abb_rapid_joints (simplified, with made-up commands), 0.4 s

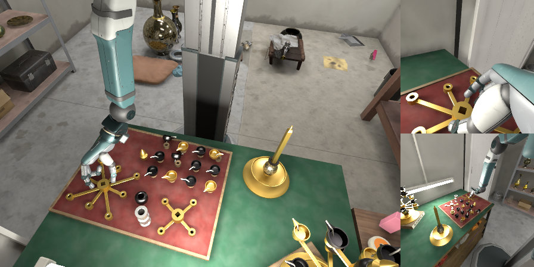R joints 17 107 63 -39 47, 619 -131 46, 43 33 -84, 61 -80 0, 31, tips 15 15 124, 16 78 126, 7 44 75. Torso joints 970. Base. Camera 844 251 700, -61 -19 -77, -33 94 3
MoveAbsJ [16.7,107.5,63.1,-38.6,47.4], v10, fine, tool0;
g_MoveTo 30.7;
Set_thumb [15.1,15.4,124.5];
Set_index [15.5,78.2,125.6];
Set_middle [6.6,43.9,74.6];
Set_torso [970.0];
Set_base [0.0,0.0,0.0];

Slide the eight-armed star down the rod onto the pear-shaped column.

MoveAbsJ [16.8,110.5,58.9,-37.4,47.3], v50, fine, tool0;
g_MoveTo 30.3;
Set_thumb [15.3,15.7,124.4];
Set_index [15.6,78.3,125.6];
